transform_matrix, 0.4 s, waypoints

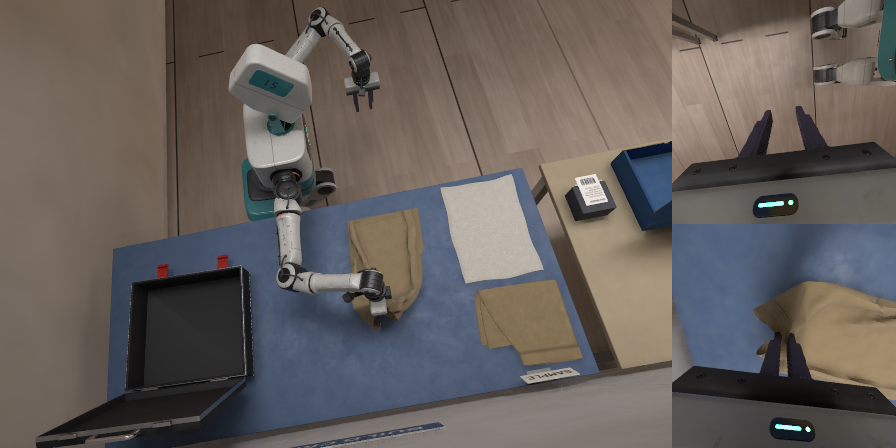R 298 -674 111, 8 -10 -99, 5 99 -10, 11. L 390 140 113, 0 0 -100, -100 0 0, 44. Base. Camera 268 -935 1556, -5 38 -92, 98 -16 -12
right matrix: -0.996 0.050 0.075 0.298 0.042 0.994 -0.101 -0.674 -0.080 -0.098 -0.992 0.111; gripper: 0.011
left matrix: 0.003 -1.000 0.001 0.390 -1.000 -0.003 0.003 0.140 -0.003 -0.001 -1.000 0.113; gripper: 0.044
base: 0.000 0.000 0.000

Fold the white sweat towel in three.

right matrix: -0.998 -0.001 0.070 0.318 -0.024 0.946 -0.324 -0.584 -0.066 -0.325 -0.943 0.187; gripper: 0.006
left matrix: 0.003 -1.000 0.001 0.390 -1.000 -0.003 0.002 0.139 -0.002 -0.001 -1.000 0.112
